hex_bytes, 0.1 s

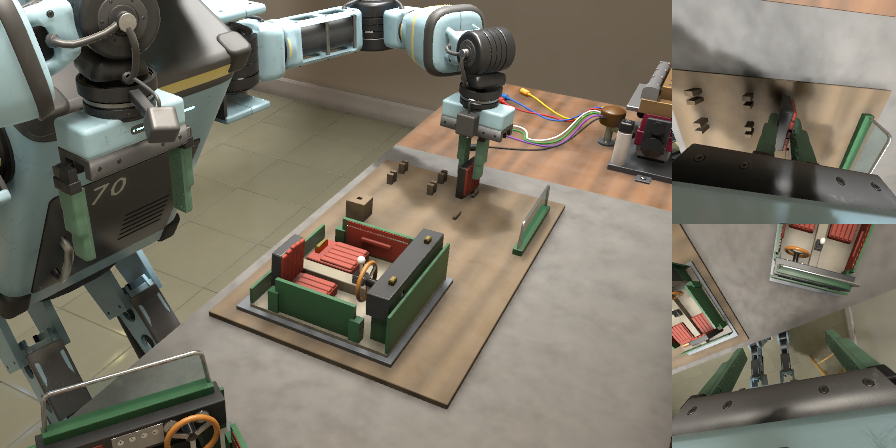R -190 372 624, 0 100 0, -62 0 -78, 110. L 246 554 1128, 0 100 0, 80 0 -60, 18. Base. Camera 609, 1 51 86, 100 -2 0

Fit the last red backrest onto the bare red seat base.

8008008008008008000007F37FA79A800800800FFB800800800
